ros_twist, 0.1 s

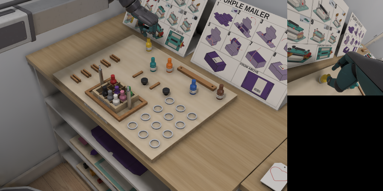R 855 275 103, -1 -1 -100, 78 -62 0, 4, tips 21 29 122, 21 66 123, 5 29 74, -9 31 82, -18 33 72. Base. Camera 325 -849 868, 30 68 -67, 91 -42 -3

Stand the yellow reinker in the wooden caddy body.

twist: {linear: {x: -0.020, y: 0.009, z: -0.042}, angular: {x: 0.00, y: 0.00, z: 0.00}}
gripper: {position: 0.003}
thumb: {thumb_x: 0.000, thumb_y: 0.000, thumb_z: 0.000}
index: {index_x: 0.000, index_y: 0.000, index_z: 0.000}
middle: {middle_x: 0.000, middle_y: 0.000, middle_z: 0.000}
ring: {ring_x: 0.000, ring_y: 0.000, ring_z: 0.000}
little: {little_x: 0.000, little_y: 0.000, little_z: 0.000}
cmd_vel: {linear: {x: 0.000, y: 0.000}, angular: {z: 0.00}}
